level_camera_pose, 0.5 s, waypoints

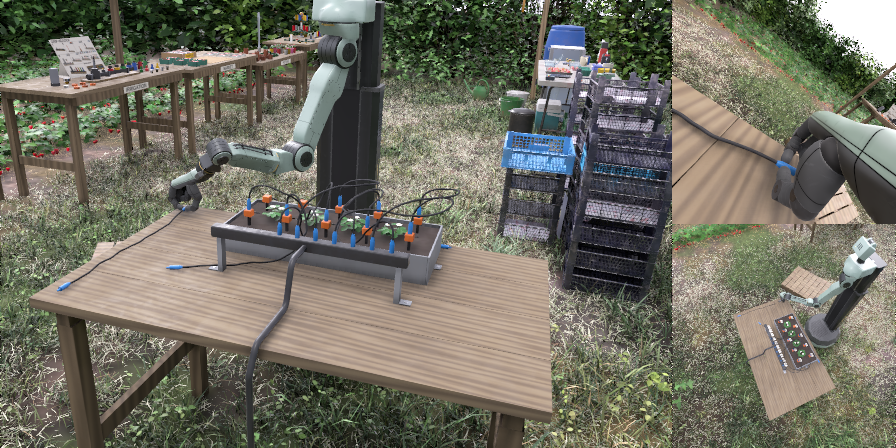R -497 739 1886, -5 100 2, -92 -6 38, 0, tips 22 42 128, 26 66 130, 8 53 77, -13 50 68. Base. Camera 1507, 1 38 93, 100 -3 0
R376685721495600502408494538000t500500500i500500500m500500500r500500500 B500500500

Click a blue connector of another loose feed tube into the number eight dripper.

R380681735498600502407498538000t501508497i501492496r500501499
